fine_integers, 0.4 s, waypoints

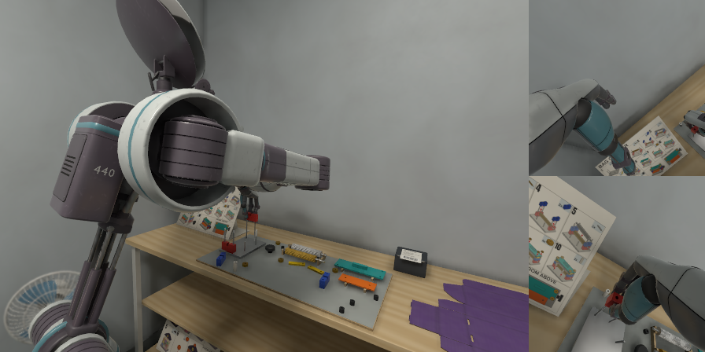R 697 298 154, 1 3 -100, 99 15 1, 15, tips 21 39 153, 30 73 155, 6 75 154. L 684 524 573, 0 0 -100, -100 0 0, 119, tips 21 14 152, 30 -130 154, 6 -130 154. Camera -242 -659 550, 73 67 -14, 68 -73 4
69707,29763,15372,-20431,-23748,-420,1453,2130,3907,15343,3005,7332,15523,577,7468,15419,68383,52410,57335,22210,-22197,-30,11900,2147,1370,15188,2992,-12968,15357,582,-13019,15447

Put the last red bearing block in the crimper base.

69736,29790,14478,-20435,-23752,-417,57,2469,6000,14728,2935,5860,15013,608,6805,15150,68391,52425,57327,22208,-22199,-31,11900,2147,1370,15189,2992,-12968,15357,582,-13019,15447
